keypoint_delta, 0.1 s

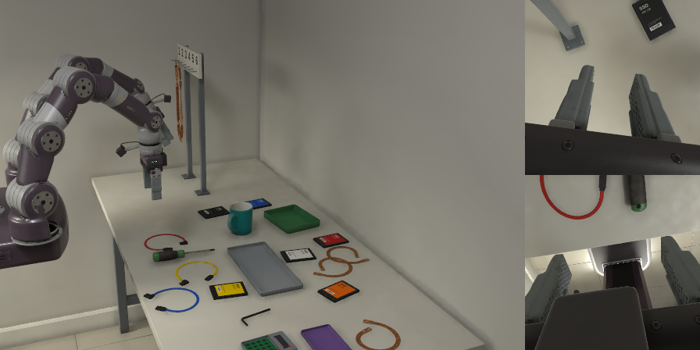R -333 702 1765, 0 100 0, 39 0 -92, 94. L -348 669 2189, 51 86 1, -12 9 -99, 38. Base. Camera 923, 0 34 94, 100 -1 0

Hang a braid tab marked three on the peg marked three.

R500500500500500500500500500 L521527477471510487484513485 B500500500
